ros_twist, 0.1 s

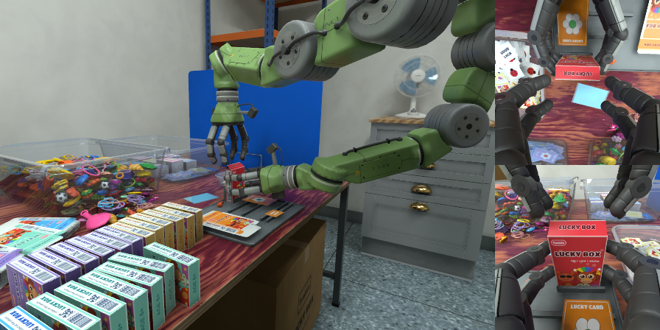R 546 -46 57, 98 4 -20, 4 -100 0, 59, tips 18 -37 147, 18 38 147, -18 38 146, -18 -37 146. L 576 -46 122, -2 0 -100, 0 100 0, 66, tips 18 41 146, 18 -41 146, -18 -41 147, -18 41 146. Base. Camera 98 622 269, 52 -83 -20, -85 -53 1

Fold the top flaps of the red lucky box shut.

right_twist: {linear: {x: 0.000, y: 0.000, z: 0.000}, angular: {x: 0.00, y: 0.00, z: 0.00}}
right_gripper: {position: 0.044}
right_thumb: {thumb_x: 0.000, thumb_y: 0.000, thumb_z: 0.000}
right_index: {index_x: 0.000, index_y: 0.000, index_z: 0.000}
right_middle: {middle_x: 0.000, middle_y: 0.000, middle_z: 0.000}
right_ring: {ring_x: 0.000, ring_y: 0.000, ring_z: 0.000}
left_twist: {linear: {x: 0.007, y: -0.001, z: -0.040}, angular: {x: 0.00, y: 0.00, z: 0.00}}
left_gripper: {position: 0.066}
left_thumb: {thumb_x: 0.000, thumb_y: 0.000, thumb_z: 0.000}
left_index: {index_x: 0.000, index_y: 0.000, index_z: 0.000}
left_middle: {middle_x: 0.000, middle_y: 0.000, middle_z: 0.000}
left_ring: {ring_x: 0.000, ring_y: 0.000, ring_z: 0.000}
cmd_vel: {linear: {x: 0.000, y: 0.000}, angular: {z: 0.00}}
